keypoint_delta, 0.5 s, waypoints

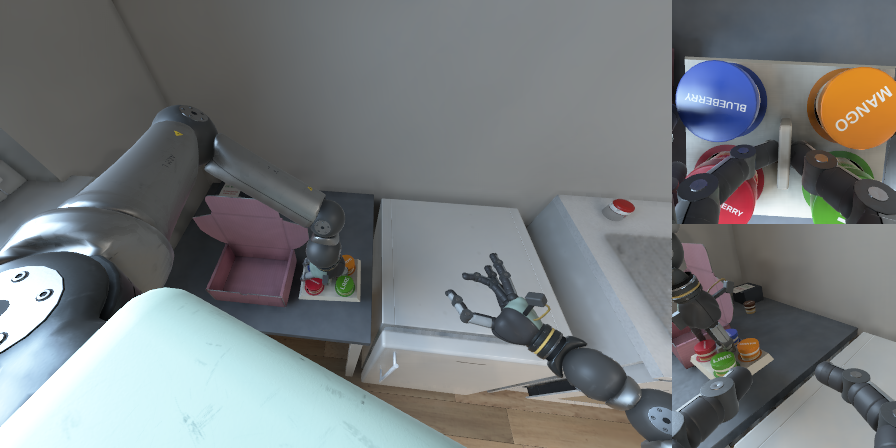R 279 537 239, -63 20 75, 76 0 65, 44, tips 0 -32 145, 23 103 129, 0 30 147, -23 103 129. L -20 696 354, 3 97 26, 100 -1 -9, 3, tips 0 11 145, 23 -79 145, 0 -9 146, -23 -79 145. Base. Head 26 52. Camera 785, 0 79 61, 100 0 0

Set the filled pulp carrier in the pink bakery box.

R500499499496501496503499502t500499500i500500500m500500500r500500500 L400440490496500500504500500t500488494i500499500m500518491r500501500 B500500500 E500500
